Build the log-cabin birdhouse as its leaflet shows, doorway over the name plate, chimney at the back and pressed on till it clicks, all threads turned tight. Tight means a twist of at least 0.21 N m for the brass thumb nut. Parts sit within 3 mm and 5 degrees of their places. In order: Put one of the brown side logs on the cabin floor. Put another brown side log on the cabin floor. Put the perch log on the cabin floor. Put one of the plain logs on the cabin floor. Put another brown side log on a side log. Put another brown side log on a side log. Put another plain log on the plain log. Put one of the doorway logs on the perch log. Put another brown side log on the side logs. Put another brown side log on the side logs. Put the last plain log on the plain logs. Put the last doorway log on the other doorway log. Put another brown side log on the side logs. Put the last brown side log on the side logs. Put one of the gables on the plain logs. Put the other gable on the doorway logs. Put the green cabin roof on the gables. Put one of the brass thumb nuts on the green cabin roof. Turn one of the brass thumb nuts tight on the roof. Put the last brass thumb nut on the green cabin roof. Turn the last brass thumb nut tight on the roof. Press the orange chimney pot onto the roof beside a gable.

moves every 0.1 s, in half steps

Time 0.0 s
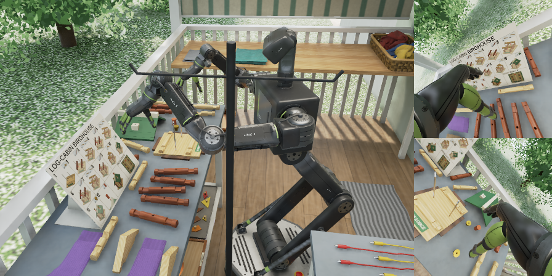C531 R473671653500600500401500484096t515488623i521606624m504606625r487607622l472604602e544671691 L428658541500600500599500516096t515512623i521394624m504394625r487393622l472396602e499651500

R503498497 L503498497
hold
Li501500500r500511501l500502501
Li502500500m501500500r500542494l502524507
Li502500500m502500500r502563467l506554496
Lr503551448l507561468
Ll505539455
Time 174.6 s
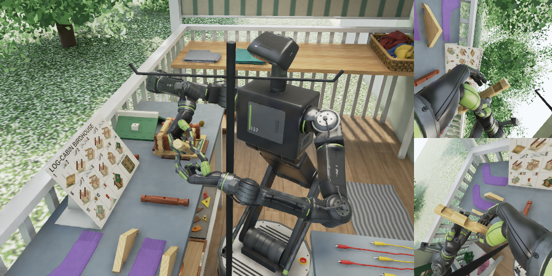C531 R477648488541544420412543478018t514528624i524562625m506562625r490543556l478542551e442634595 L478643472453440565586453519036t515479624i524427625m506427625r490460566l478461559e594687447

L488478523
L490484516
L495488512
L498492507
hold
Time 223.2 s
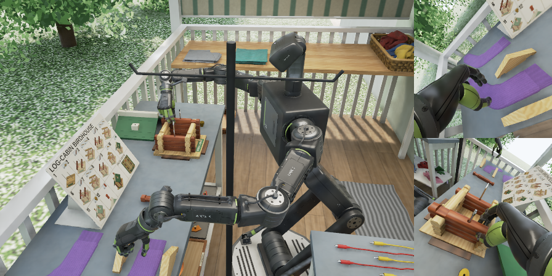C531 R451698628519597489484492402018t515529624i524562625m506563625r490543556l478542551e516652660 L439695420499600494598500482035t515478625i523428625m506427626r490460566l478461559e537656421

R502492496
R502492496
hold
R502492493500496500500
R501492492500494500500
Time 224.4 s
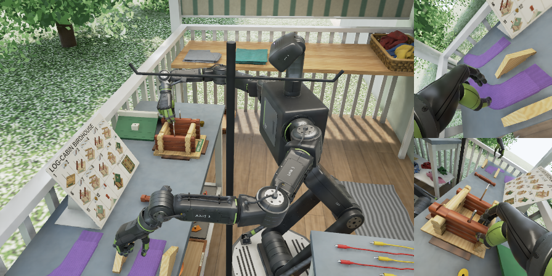C531 R451697627520597490486493401018t515529624i524562625m506562625r490543556l478542551e516652659 L439695420499600494598499482035t515478625i523428625m506427626r490460566l478461559e537656421

R502502496
R502500496500502500500
R502500496500504500500t503526490
R502500499
R502500499498502501500
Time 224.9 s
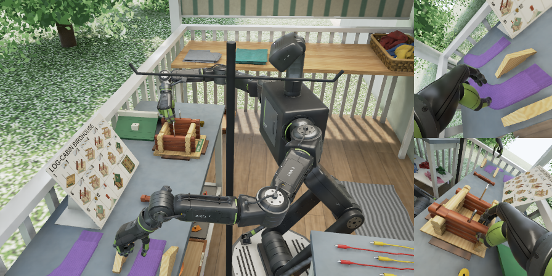C531 R451697627520597490484493402018t515529624i524563625m506563625r490543556l478542551e516652660 L439695420499600494598500482035t515478625i523428625m506427626r490460566l478461559e537656421

R502500499t503527490i498489496m500489496
R502500499500502500500
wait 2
Rt501514496i499494498m500494498
Rt501500500i500500501m500499500
Rt500498500i500502500m500502500
Rt500496500i500504500m500504500
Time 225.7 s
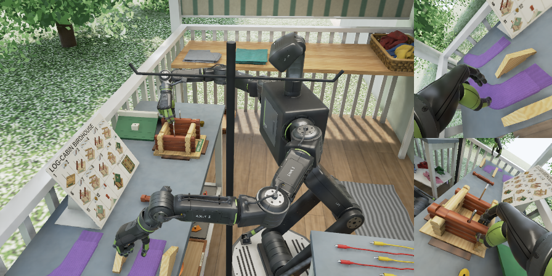C531 R451697627520597489483492402021t515527624i523564626m507564625r490543556l478542551e516653660 L439695419499600494598500482035t515478625i523428625m506427626r490460566l478461559e537656421

Rt500493500i500509500m500509500r500499502l500499501
Rt500493500r500497503l501497503
Rt500496500r500498506l500498505
Rt500499500m500501500r500499504
R503496500l500500502
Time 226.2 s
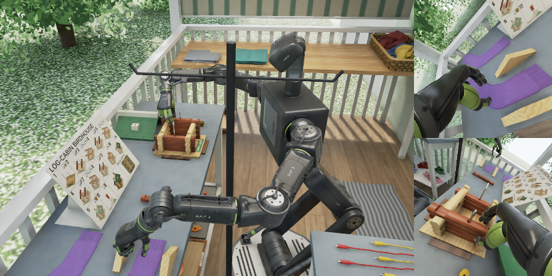C531 R451698627520597489483492402037t515520624i523573626m507573625r490540561l478539555e516653660 L439695419499600494598500482035t515478625i523428625m506427626r490460566l478461559e537656421

R503492500r500500502l500501503
R503484500
R503476500r500500502l501500502
R503464500r500500502l501500501
R503452500r500500502
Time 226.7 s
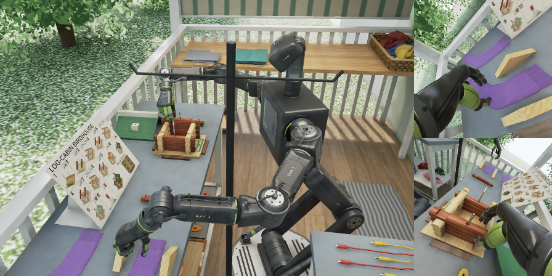C531 R451693627520597489483492402037t515521624i523573626m507572625r490540564l479540558e517651660 L439695419499600494598499482035t515478625i523428625m506427626r490460566l478461559e537656421

R503446497r500500502l500500501
R503448497
R503462500l500499501
R503482500
hold
